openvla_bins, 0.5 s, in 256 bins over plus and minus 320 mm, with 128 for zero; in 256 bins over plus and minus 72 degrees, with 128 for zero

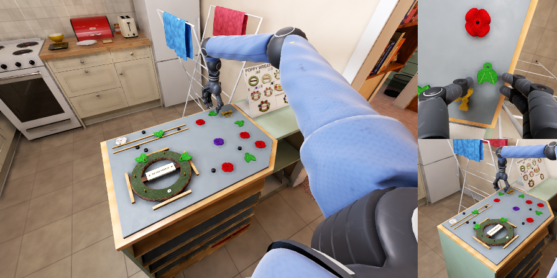R 28 -200 1131, 0 74 68, -62 -53 58, 55, tips 0 -39 177, 15 38 178, -15 38 178. Base. Camera 682, 0 -73 -68

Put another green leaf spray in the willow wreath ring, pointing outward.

129 129 130 128 128 129 90 128 129 128 128 127 128 128 127 128 128 128 128
